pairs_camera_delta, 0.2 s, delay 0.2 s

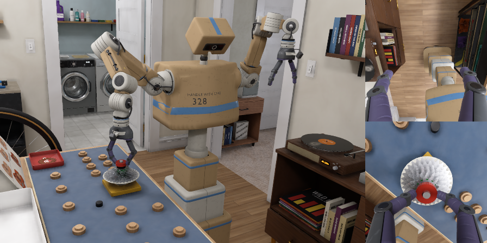R -236 153 1327, -4 95 30, -96 -12 25, 34, tips 0 -25 146, 0 26 146. L 441 -177 1511, -4 95 30, -87 11 -49, 126, tips 0 75 146, 0 -74 147. Base. Camera 1540, 5 -95 -30

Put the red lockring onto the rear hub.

R: position x=+0 y=+6 z=+1 grip=-15 thumb thumb_x=+0 thumb_y=+10 thumb_z=-3 index index_x=+0 index_y=-15 index_z=-4 | L: position x=+0 y=+0 z=+0 rotation rx=+0.0 ry=+0.0 rz=+0.1 | base forward=+0 left=+0 turn_left=+0.0
